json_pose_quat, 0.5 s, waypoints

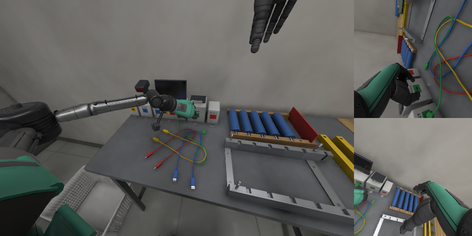R 554 21 1209, 0 0 -100, 100 0 0, 96, tips 15 -12 123, 21 106 124, 4 106 125, -13 107 122, -28 104 102. L 586 214 892, 63 10 -77, -15 99 0, 16, tips 15 -25 124, 15 -69 125, 7 -42 71, -10 -40 62, -22 -39 56. Base. Head 26 30. Camera 157 40 1263, 68 38 -63, 44 -90 -8
{"right": {"position": [0.554, 0.021, 1.209], "rotation": [0.000, -0.707, -0.707, 0.001], "gripper": 0.096, "thumb": [0.015, -0.012, 0.123], "index": [0.021, 0.106, 0.124], "middle": [0.004, 0.106, 0.125], "ring": [-0.013, 0.107, 0.122], "little": [-0.028, 0.104, 0.102]}, "left": {"position": [0.586, 0.214, 0.892], "rotation": [0.340, -0.072, 0.937, 0.028], "gripper": 0.016, "thumb": [0.015, -0.025, 0.124], "index": [0.015, -0.069, 0.125], "middle": [0.007, -0.042, 0.071], "ring": [-0.010, -0.040, 0.062], "little": [-0.022, -0.039, 0.056]}, "base": [0.000, 0.000, 0.000], "head": [0.461, 0.524]}

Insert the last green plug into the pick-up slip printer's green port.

{"left": {"position": [0.582, 0.142, 0.850], "rotation": [0.339, -0.083, 0.937, 0.031], "thumb": [0.016, -0.025, 0.124], "middle": [0.006, -0.044, 0.074], "ring": [-0.010, -0.039, 0.066], "little": [-0.021, -0.039, 0.059]}}
